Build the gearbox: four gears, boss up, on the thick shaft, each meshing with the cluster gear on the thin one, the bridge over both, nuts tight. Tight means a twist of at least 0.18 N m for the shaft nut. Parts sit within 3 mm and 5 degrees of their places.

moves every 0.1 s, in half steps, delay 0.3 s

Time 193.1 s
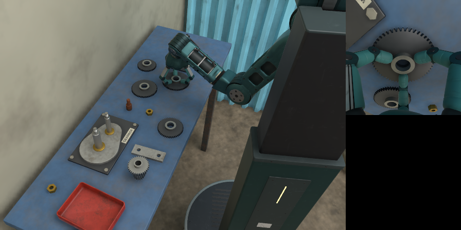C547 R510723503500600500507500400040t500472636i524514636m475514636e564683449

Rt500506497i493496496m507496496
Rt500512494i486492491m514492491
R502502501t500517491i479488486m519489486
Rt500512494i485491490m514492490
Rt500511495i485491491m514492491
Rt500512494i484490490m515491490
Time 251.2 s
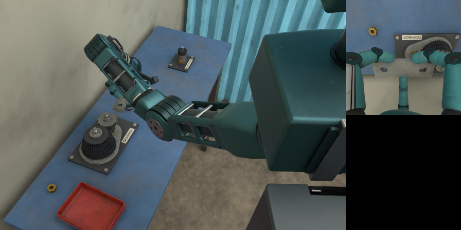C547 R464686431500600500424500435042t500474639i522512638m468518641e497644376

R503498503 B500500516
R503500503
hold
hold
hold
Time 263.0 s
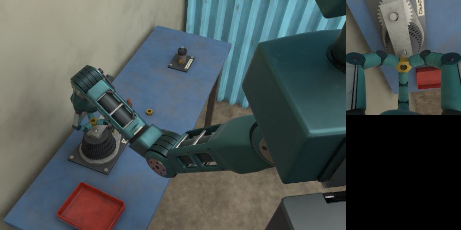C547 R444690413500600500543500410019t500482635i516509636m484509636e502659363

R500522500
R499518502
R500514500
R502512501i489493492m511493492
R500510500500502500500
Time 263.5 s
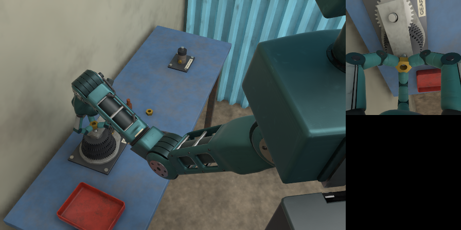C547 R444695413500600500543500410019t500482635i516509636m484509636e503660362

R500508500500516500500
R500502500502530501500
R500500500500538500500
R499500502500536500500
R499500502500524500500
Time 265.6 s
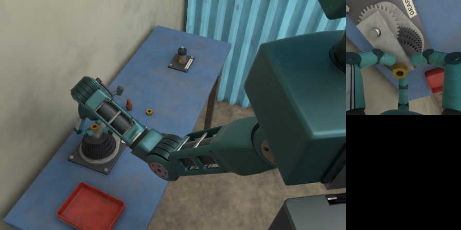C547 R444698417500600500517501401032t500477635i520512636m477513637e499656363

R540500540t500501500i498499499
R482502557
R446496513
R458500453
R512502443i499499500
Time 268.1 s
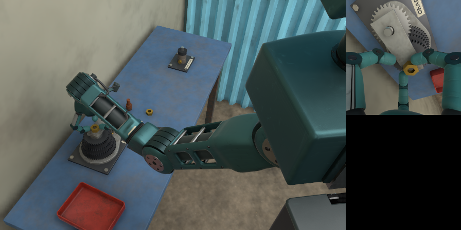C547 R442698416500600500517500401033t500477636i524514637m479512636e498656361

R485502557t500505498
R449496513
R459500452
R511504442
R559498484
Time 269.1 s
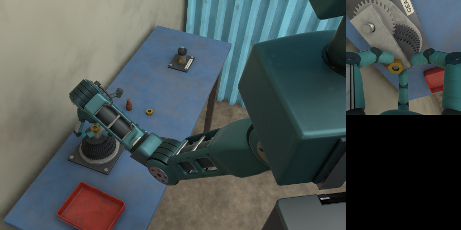C547 R446698414499600500517500402033t500476637i520512636m477513638e501657363

R558498482
R541500538
R487502558t500503498i501501500m498501500
R450496514t500500499
R460500450m502499498
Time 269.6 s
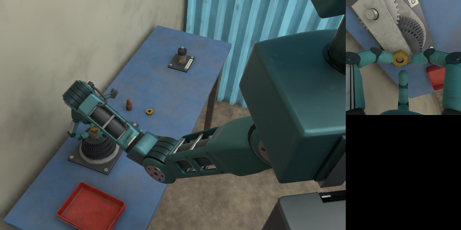C547 R447698412500600501517501401033t500473638i521512636m480512637e503661361

R513504442t500499500
R559500484
R540500540
R488500562t500504498
R471496530
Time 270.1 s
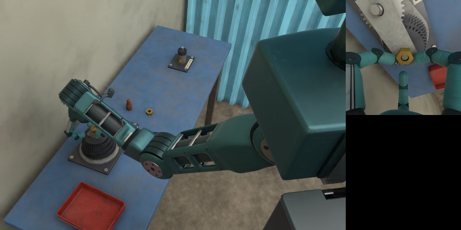C547 R443698410499600501517501402037t500472638i523513637m478513636e502661359

R489502478
R501502460
hold
hold
hold
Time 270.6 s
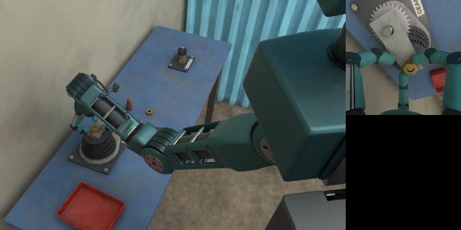C547 R443699414500600500517500401035t500475636i522513636m478513636e500658361

hold
hold
R497500497
R498500499
hold
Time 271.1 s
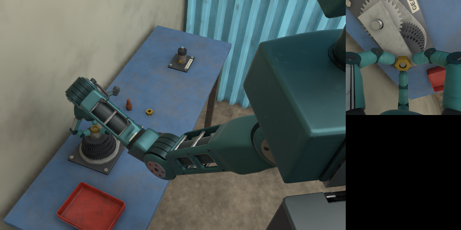C547 R444698413500600500517500401034t500475636i522513636m478513636e501658361

hold
R499502502500496500500
R497504500500492500500t500503499i495497498m505497498
R500504500t500501500i498499500m502499500
Rt500504501i496498501m504498501
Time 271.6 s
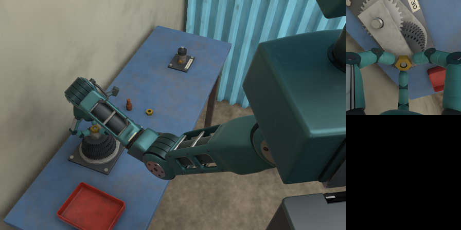C547 R444698413500600500517500401034t500475636i522513636m478513636e500658361

Rt500503501i497498501m503498501
Rt500504501i496498501
Rt500504500i496497500m504497500
Rt500504500i500500499m504498500
Rt500504499i501500499m504498500
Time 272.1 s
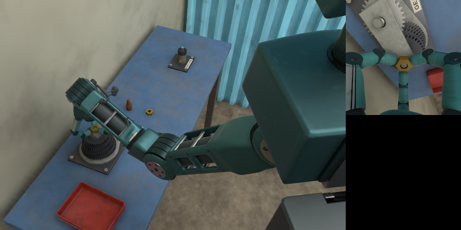C547 R444699413500600500520500402025t500479637i518511637m482510636e501659361

Rt500503498i494497497m504498497
Rt500508494i485491491m512493491
R500500500500502500500t500511492i481489487m516491487
R498500499500518500500t500512492i482489487m516491487
R498500499500536500500t500510493i483490488m515492488
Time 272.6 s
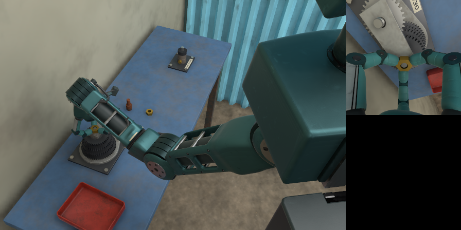C547 R444699413500600500520500402019t500482636i517510636m486508636e501659361

R498500499500546500500t500512492i481489486m517490486
R498500499500546500500t500514490i479488483m519489484
R498500499500546500500t500515488i477487481m521488481
R498500499500548500500
R498500499500548500500
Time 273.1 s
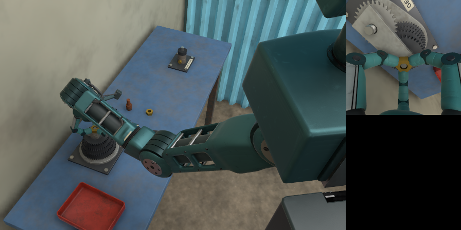C547 R444699413500600500493500400019t500483636i516510636m486508636e497656362

R498498499500546500500t500515489
R498498499500532500500
hold
hold
Rt500512491i482490486m517491486
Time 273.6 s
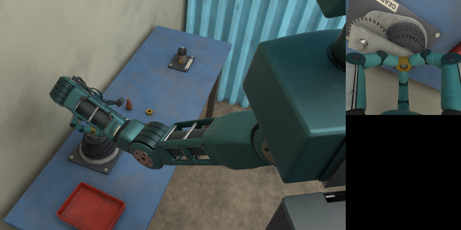C547 R444699413500600500459500409019t500482636i517510636m485508636e493650364

R498498499t500504497i493496496m507496496
R498496499t500499500i500500501m500500501
R498494499t500498500i501501500m499501500
R502480501t500498500i502501500m498501500
R508466509t500498499i502501499m498501499
R531456532500492500500t500495499i505503499m494503499
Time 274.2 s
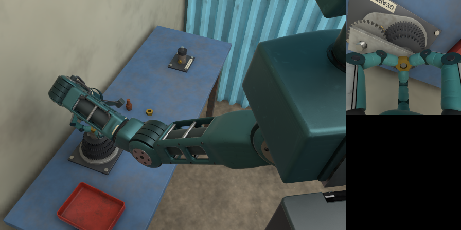C547 R444699413500600500457500410022t500480637i518510637m485509637e492650364

R553460558500480500500t500494500m494504500
R571478575500472500500
R574498580500466500500
R574520580500464500500
R571530580500462500500
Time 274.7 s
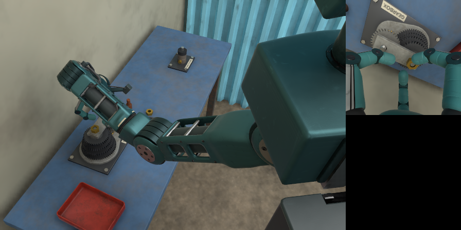C547 R453690423499600500468500405034t500474636i522513636m479512636e498652369

R570544576500462500500
R568552572502464501500t500501500i499500500
R564560567502464501500
R560564566502464501500
R552568557502470501500
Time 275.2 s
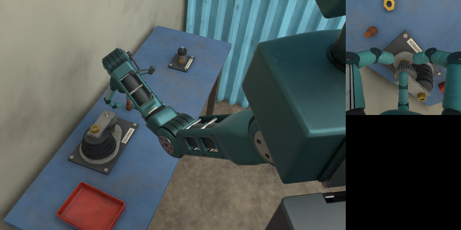C547 R471699443500600499500499400036t500474636i523513636m478513636e511657376

R541566545502480501500
R526556528503490500500
R514544514
R506526505
R502510501
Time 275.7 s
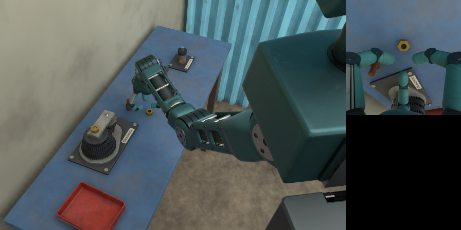C547 R483715456500600500522500402035t500474636i522513636m478513636e519656382

hold
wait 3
R500498500
hold
hold
hold
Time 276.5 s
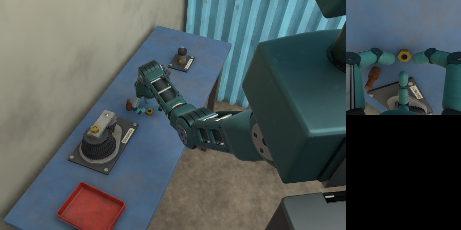C547 R484718457500600501522501402035t500474636i522513636m478513636e520656382

R503514497
R504530495
R504538495
R503534500
R502522501
hold
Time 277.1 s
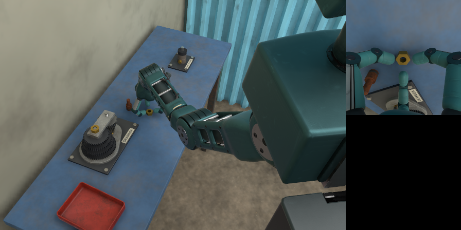C547 R484722456500600500522500402035t500474636i522513636m478513636e520657382

hold
Rt500502500i498499500m502499500
Rt500505500i496498500m504498500
hold
Rt500504500i496498500m504498500
Rt500503500i496498500m504498500
Rt500503500i496498500m504498500
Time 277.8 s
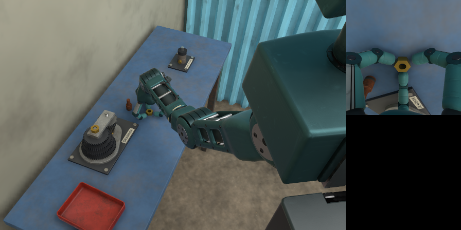C547 R484725457500600501522501402030t500477636i520512636m480512636e520656382

Rt500503500i496498500m504498500
Rt500499500i499500500m501500500
Rt500502498i495497497m505497497
Rt500506495i491495493m509495493
Rt500509494i488493491m512493491
hold
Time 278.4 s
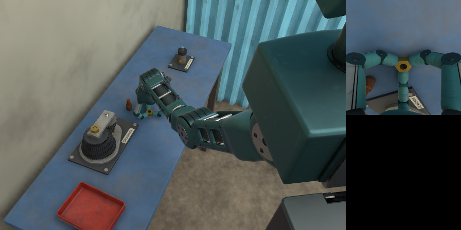C547 R484725457500600501522501402022t500480637i516509637m484509637e520656382

Rt500507496
hold
hold
R498484499
R495464496
R483438489500498500500
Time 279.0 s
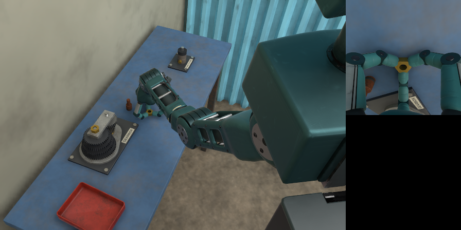C547 R484725457500600501522501402019t500482635i515509635m485509635e520656382

R473422479
R461414469
R453418462
R444424458
R439430454497498500500
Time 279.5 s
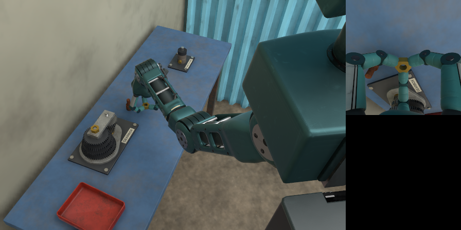C547 R480710453500600501523501403019t500482635i515509635m485509635e518658379

R434440447
R430452444
R426468438
R427480441
R441490452
